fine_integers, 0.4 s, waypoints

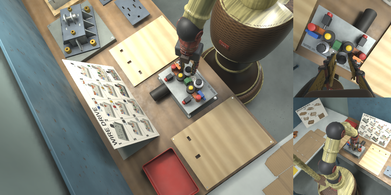R 460 5 109, 0 0 -100, 39 -92 0, 36. Camera 776 287 1007, -11 -33 -94, -72 68 -15
45985,493,10882,-30761,-6289,-22,3590

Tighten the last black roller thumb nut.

45951,459,10724,-24940,-19066,35,3593
